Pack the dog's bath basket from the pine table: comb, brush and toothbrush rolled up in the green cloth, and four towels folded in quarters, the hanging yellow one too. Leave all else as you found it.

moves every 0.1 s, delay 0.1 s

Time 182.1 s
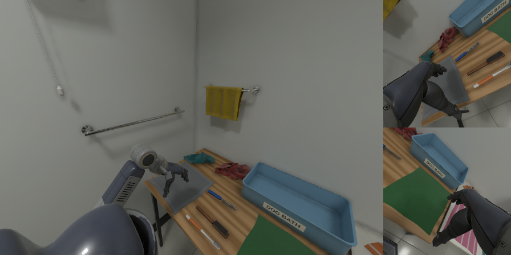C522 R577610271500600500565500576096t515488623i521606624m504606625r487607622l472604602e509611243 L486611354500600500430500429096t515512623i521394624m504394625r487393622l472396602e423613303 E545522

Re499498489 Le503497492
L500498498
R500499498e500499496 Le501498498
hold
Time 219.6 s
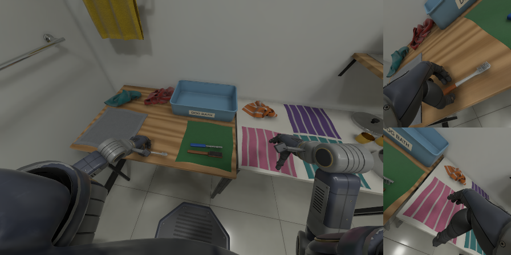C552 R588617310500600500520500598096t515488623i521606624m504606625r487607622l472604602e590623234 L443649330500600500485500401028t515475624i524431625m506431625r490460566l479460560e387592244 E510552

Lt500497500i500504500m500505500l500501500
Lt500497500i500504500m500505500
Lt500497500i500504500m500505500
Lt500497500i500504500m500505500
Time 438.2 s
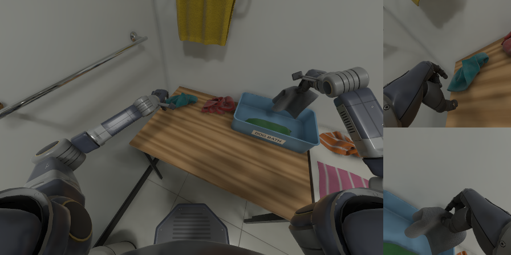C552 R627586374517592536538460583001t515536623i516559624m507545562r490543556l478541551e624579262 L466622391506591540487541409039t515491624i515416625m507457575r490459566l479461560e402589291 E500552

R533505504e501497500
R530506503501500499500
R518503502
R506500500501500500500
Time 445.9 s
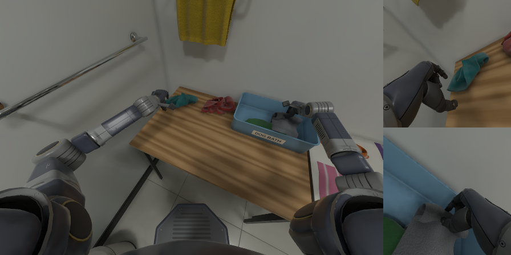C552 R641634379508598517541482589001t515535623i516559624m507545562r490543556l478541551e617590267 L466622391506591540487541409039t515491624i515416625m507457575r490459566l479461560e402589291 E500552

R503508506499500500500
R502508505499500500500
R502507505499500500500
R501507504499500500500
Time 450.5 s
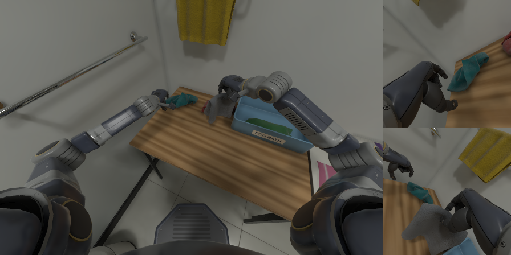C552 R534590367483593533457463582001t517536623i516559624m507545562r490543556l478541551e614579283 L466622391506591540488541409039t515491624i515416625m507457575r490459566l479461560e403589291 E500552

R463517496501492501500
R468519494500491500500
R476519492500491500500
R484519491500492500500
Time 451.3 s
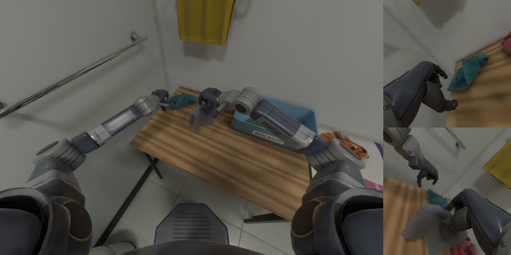C552 R516603364477593530443462573001t517536623i516559624m507545562r490543556l478541551e606587289 L466622391506591540488541409039t515491624i515416625m507457575r490459566l479461560e403589291 E500552

hold
hold
R501499499
R502499499
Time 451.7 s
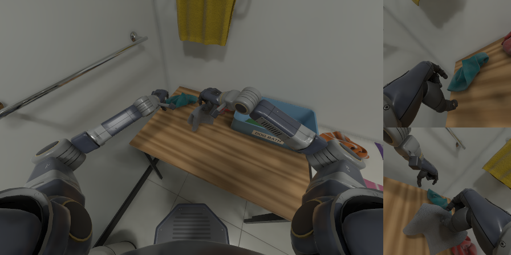C552 R516603364477593529443463573001t517536623i516559624m507545562r490543556l478541551e606587289 L466622391506591540488541409039t515491624i515416625m507457575r490459566l479461560e403589291 E500552

hold
hold
hold
hold
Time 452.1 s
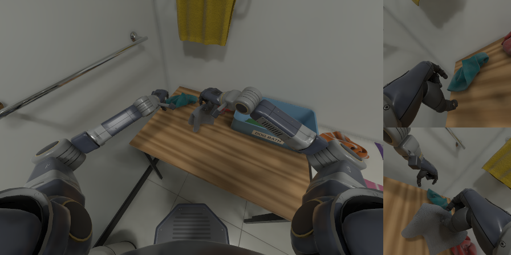C552 R516603364477593530443463573001t517536623i516559624m507545562r490543556l478541551e607587289 L466622391506591540488541409039t515491624i515416625m507457575r490459566l479461560e403589291 E500552

hold
hold
hold
hold
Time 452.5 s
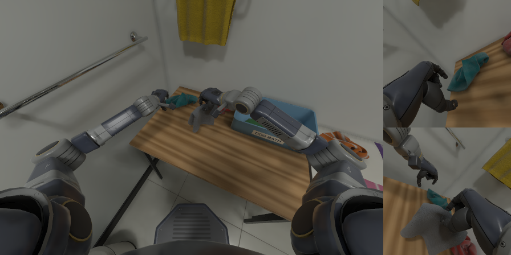C552 R516603364477593530443463573001t517536623i516559624m507545562r490543556l478541551e607587289 L466622391506591540488541409039t515491624i515416625m507457575r490459566l479461560e403589291 E500552

hold
hold
hold
hold
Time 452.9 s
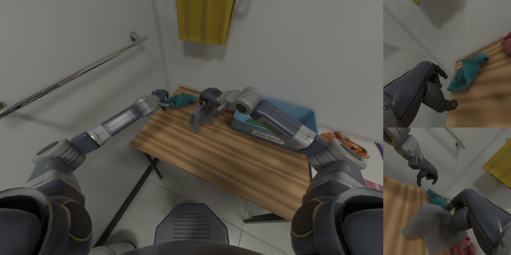C552 R516603364477593530443463573001t517536623i516559624m507545562r490543556l478541551e607587289 L466622391506591540488541409039t515491624i515416625m507457575r490459566l479461560e403589291 E500552

hold
hold
hold
hold
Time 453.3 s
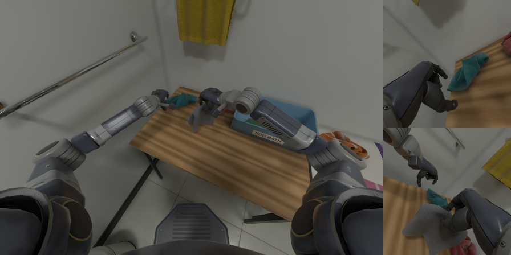C552 R516603364477593530443463573001t517536623i516559624m507545562r490543556l478541551e607587289 L466622391506591540488541409039t515491624i515416625m507457575r490459566l479461560e403589291 E500552

hold
hold
hold
hold
hold
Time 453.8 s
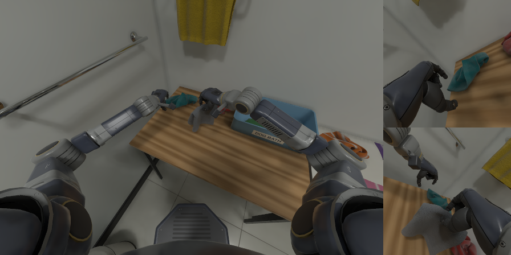C552 R516603364477593530443463573001t517536623i516559624m507545562r490543556l478541551e607587289 L466622391506591540488541409039t515491624i515416625m507457575r490459566l479461560e403589291 E500552

hold
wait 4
R500501498e501498500 L500499498
R499512494500499500500e501504496 L501499495498503499500
R499524490500498500500e501514489 L503499491496507498500
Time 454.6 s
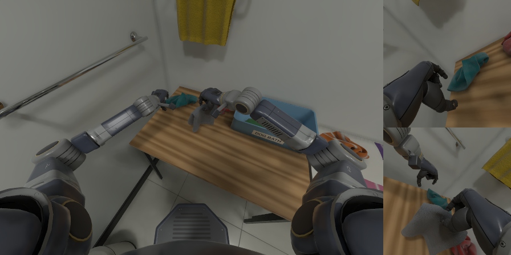C552 R516603364477593529443463573001t517536623i516559624m507545562r490543556l478541551e607586288 L466622391506591540488541409039t515491624i515416625m507457575r490459566l479461560e403589291 E500552

R500530487500497500500e501519484 L506499486495508498500
R502530486e502518482 L508499482495508498500
R506527483500499500500e504516479 L509500482494510497500
R510523480500499500500e507514475 L510501482492512497500
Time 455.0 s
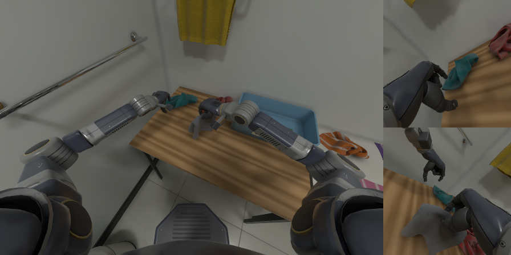C552 R516615359476593529441463572001t517536623i516559624m507545562r490543556l478541551e608594282 L469622385512594533479535409039t515491624i515416625m507457575r490459566l479461560e399585290 E500552

R515520477e510511470 L513502482492512497500
R519518475e512507466 L515503481492512497500
R521517475e513504465 L516504480492512498500
R520517476e512501466 L516504480492512498500
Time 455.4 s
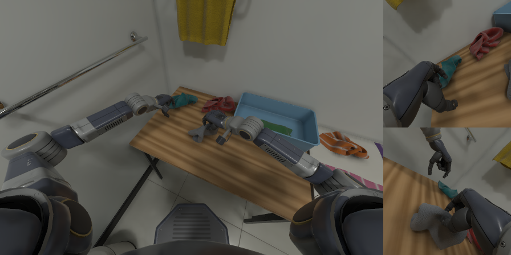C552 R524626348476593529441462571001t517536623i516559624m507545562r490543556l478541551e613600264 L475623376522596517462524411039t515491624i515416625m507457575r490459566l479461560e396576291 E500552

R519517478e511498469 L518504480492513498500
R517517479e510495472 L519504481492513498500
R515518480e509493475 L521505481492513499500
R515517481e509491478 L522505481492513499500
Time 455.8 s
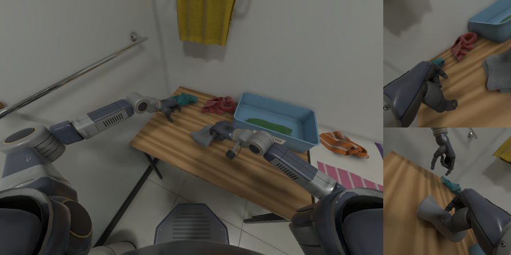C552 R531633340476593529441462571001t517536623i516559624m507545562r490543556l478541551e616599254 L482625368526597503447516417039t515491624i515416625m507457575r490459566l479461560e397575293 E500552

R514516483e508490481 L522505481492513499500
R512515485e507490485 L522505482492512499500
R510514487e506491489 L521505483493510500500
R509513489e505492492 L519506483494508500500
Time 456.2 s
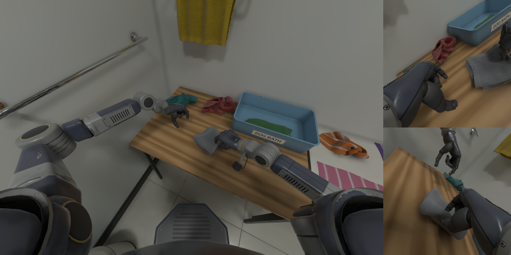C552 R537640333476593529440462571001t517536623i516559624m507545562r490543556l478541551e619595244 L492628360526596486432508427039t515491624i515416625m507457575r490459566l479461560e402577297 E500552

R507511490e504492494 L518505484495507500500
R506509492e504493496 L516505486496506500500
R503505495e502496499 L510503491
Re501499501 L503500497499501500500
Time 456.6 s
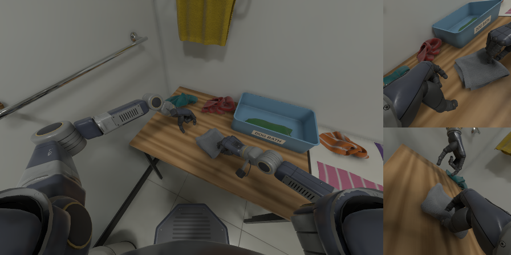C552 R540645329476593529440463571001t517536623i516559624m507545562r490543556l478541551e621592241 L500630353523594476425502434039t515491624i515416625m507457575r490459566l479461560e407578301 E500552

L500499499
hold
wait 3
R499500499
hold
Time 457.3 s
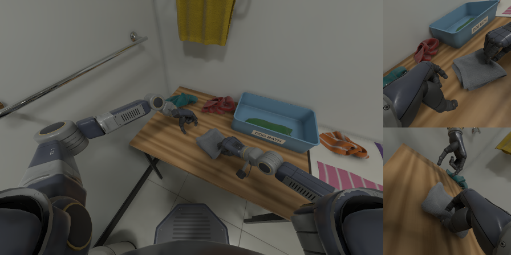C552 R540645328476593529440463571001t517536623i516559624m507545562r490543556l478541551e621592241 L501630352523594475424501435039t515491624i515416625m507457575r490459566l479461560e407578301 E500552

hold
hold
R499491502499501499500
R499483504499502499500
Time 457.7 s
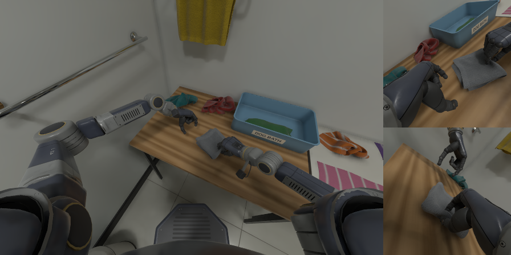C552 R540645329476593528440463571001t517536623i516559624m507545562r490543556l478541551e621592240 L501630352523594475424501435039t515491624i515416625m507457575r490459566l479461560e407578301 E500552

R500480505499502499500
R501478505498503498500
R503475506497507498500
R507472507496510498500
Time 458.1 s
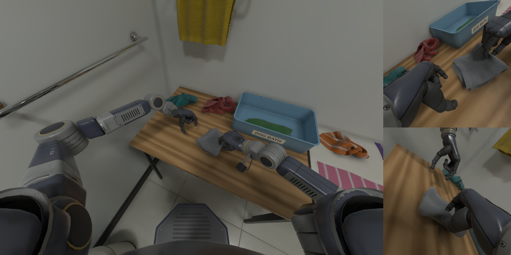C552 R541636331480594527443466575001t517536623i516559624m507545562r490543556l478541551e620594241 L501630352523594475424501435039t515491624i515416625m507457575r490459566l479461560e407578301 E500552

R512469506495512497500
R516467506495513497500
R519467505495513497500
R522470504495513497500
